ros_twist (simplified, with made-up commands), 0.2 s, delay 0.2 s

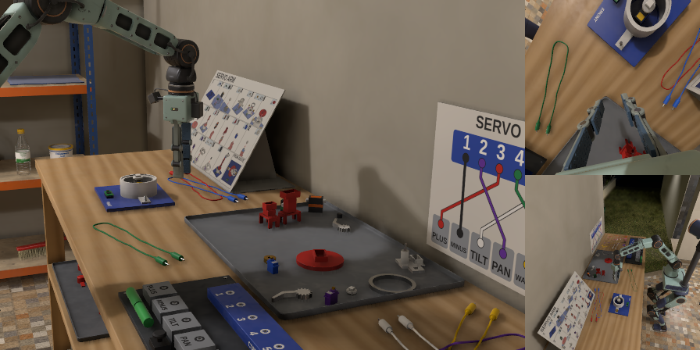R 575 190 132, -1 0 -100, 60 80 0, 41. Base. Camera 95 -1373 540, 39 88 -25, 91 -40 1

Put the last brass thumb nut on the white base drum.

twist: {linear: {x: 0.050, y: -0.267, z: -0.016}, angular: {x: 0.03, y: -0.02, z: 0.79}}
gripper: {position: 0.041}
cmd_vel: {linear: {x: 0.000, y: 0.000}, angular: {z: 0.00}}
